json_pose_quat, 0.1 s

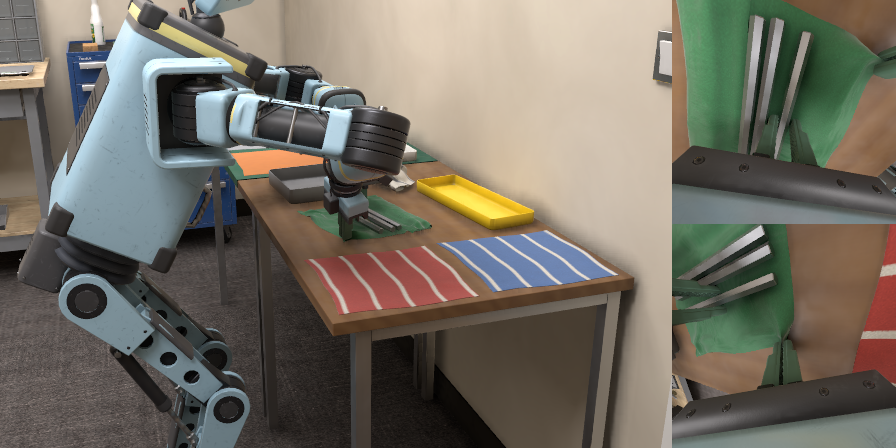R 374 -119 801, 10 36 -93, 19 -92 -34, 2. L 438 -6 797, 0 0 -100, -98 -21 0, 18. Base. Camera -106 -1612 1381, 28 90 -34, 95 -30 -1
{"right": {"position": [0.374, -0.119, 0.801], "rotation": [0.180, -0.978, -0.087, -0.066], "gripper": 0.002}, "left": {"position": [0.438, -0.006, 0.797], "rotation": [0.000, 0.779, -0.627, 0.000], "gripper": 0.018}, "base": [0.000, 0.000, 0.000]}

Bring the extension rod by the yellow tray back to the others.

{"right": {"gripper": 0.000}, "left": {"position": [0.441, -0.005, 0.813], "gripper": 0.052}}
